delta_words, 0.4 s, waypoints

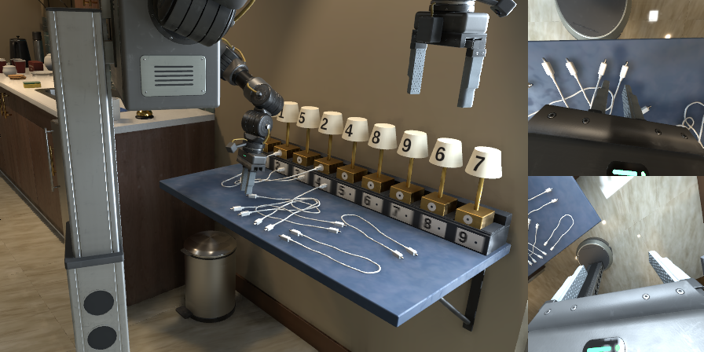R 281 113 752, 0 100 0, 35 0 -94, 110. L -38 527 1386, -14 99 -8, -44 1 90, 25. Base. Camera 604, 1 33 94, 100 -3 0

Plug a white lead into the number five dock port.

R up 1 L left 12 away 5 cw 3 tipleft 2 B500500500
